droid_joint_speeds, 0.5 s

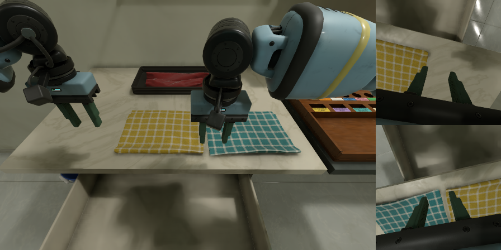R joints 136 23 -91 101 102 -92 78, 484 -62 905, 0 -1 -100, 0 100 -1, 43. L joints 127 48 -77 102 -84 104 -125, 521 254 924, -1 0 -100, 0 100 0, 43. Torso joints 300. Base. Head 0 45. Camera 228 0 1203, 71 0 -71, 0 -100 0

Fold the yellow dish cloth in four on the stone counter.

[-0.05, -0.34, 0.00, -0.38, -0.05, 0.00, -0.04, 0.61, 0.00, -0.50, -0.05, -0.78, -0.18, -0.05, -0.30, 0.61, -0.003, 0.000, 0.000, 0.000, 0.00, 0.00]
